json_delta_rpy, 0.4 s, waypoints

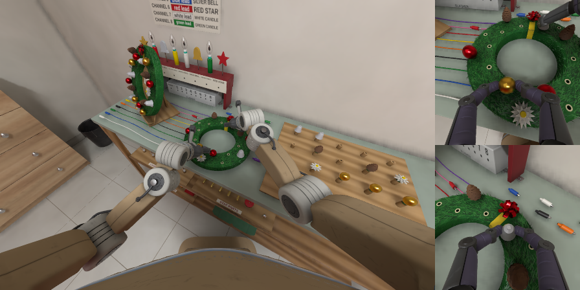R 638 -79 54, 69 15 -71, 20 -98 0, 16, tips 0 -15 145, 0 17 146. L 491 77 56, 68 -18 -71, -25 -97 0, 23, tips 0 20 145, 0 -20 146. Base. Head 0 50. Camera 100 0 541, 64 0 -77, 0 -100 0

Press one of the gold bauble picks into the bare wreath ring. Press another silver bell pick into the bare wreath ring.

{"right": {"position": {"x": -1.4, "y": -0.9, "z": -10.7}, "rotation": {"roll": 0.0, "pitch": 0.5, "yaw": 0.0}, "grip": 0.01, "thumb": {"thumb_x": 0.0, "thumb_y": 30.5, "thumb_z": -17.5}, "index": {"index_x": 0.0, "index_y": -45.9, "index_z": -30.9}}, "left": {"position": {"x": -0.9, "y": 0.0, "z": -11.1}, "grip": 0.07, "thumb": {"thumb_x": 0.0, "thumb_y": -32.1, "thumb_z": -17.8}, "index": {"index_x": 0.0, "index_y": 44.9, "index_z": -27.7}}, "base": {"forward": 0.3, "left": 0.5, "turn_left": 0.0}, "head": {"pan": 0.5, "tilt": -0.2}}
